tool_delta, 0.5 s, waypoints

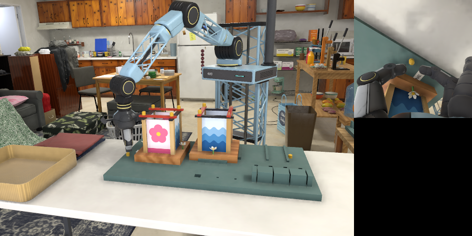R -234 478 1229, -2 100 7, -28 -7 96, 28, tips 0 -27 158, 30 124 157, 0 24 160, -30 124 157. Base. Camera 542, -1 27 96, 100 3 0

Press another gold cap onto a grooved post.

R500498526500500500498t500500500i500500500m500499500r500500500 B500500500
